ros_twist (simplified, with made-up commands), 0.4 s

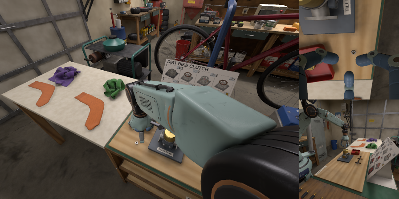R 255 474 113, 0 0 -100, -95 32 0, 32, tips 0 -28 133, 19 10 132, -19 11 132. Base. Camera 41 261 615, 57 45 -69, 62 -78 0

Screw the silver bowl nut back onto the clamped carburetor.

twist: {linear: {x: -0.044, y: 0.056, z: -0.150}, angular: {x: -0.02, y: 0.00, z: -0.04}}
gripper: {position: 0.024}
thumb: {thumb_x: 0.000, thumb_y: 0.003, thumb_z: 0.003}
index: {index_x: 0.007, index_y: 0.005, index_z: 0.004}
middle: {middle_x: -0.006, middle_y: 0.003, middle_z: 0.004}
cmd_vel: {linear: {x: 0.000, y: 0.000}, angular: {z: 0.000}}
